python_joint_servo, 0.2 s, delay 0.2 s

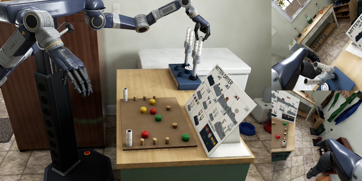R joints 71 78 -47 103 71 -100 19, 464 -361 370, 0 0 -100, 100 0 0, 96, tips 15 -12 123, 21 106 124, 4 106 125, -13 107 122, -28 104 102. L joints 54 83 -44 49 52 -81 -1, 613 539 335, 0 0 -100, -96 -28 0, 17, tips 16 -30 125, 24 -62 125, 6 -62 125, -10 -43 56, -22 -42 51. Torso joints 702. Base. Camera 1016 -884 756, -45 75 -48, 86 52 1
right.servo_j([1.231, 1.369, -0.822, 1.794, 1.232, -1.737, 0.328])
right.gripper.move(0.096)
right.move_thumb(0.015, -0.012, 0.123)
right.move_index(0.021, 0.106, 0.124)
right.move_middle(0.004, 0.106, 0.125)
right.move_ring(-0.013, 0.107, 0.122)
right.move_little(-0.028, 0.104, 0.102)
left.servo_j([0.935, 1.453, -0.761, 0.852, 0.900, -1.406, -0.024])
left.gripper.move(0.017)
left.move_thumb(0.016, -0.030, 0.125)
left.move_index(0.024, -0.062, 0.125)
left.move_middle(0.006, -0.062, 0.125)
left.move_ring(-0.010, -0.043, 0.056)
left.move_little(-0.022, -0.042, 0.051)
torso.move(0.702)
base.move(0.000, 0.000, 0.000)

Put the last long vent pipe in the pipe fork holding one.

left.servo_j([0.937, 1.411, -0.785, 0.890, 0.864, -1.380, -0.019])
left.gripper.move(0.002)
left.move_thumb(0.016, -0.045, 0.121)
left.move_index(0.023, -0.056, 0.123)
left.move_middle(0.006, -0.055, 0.122)
left.move_little(-0.021, -0.041, 0.051)
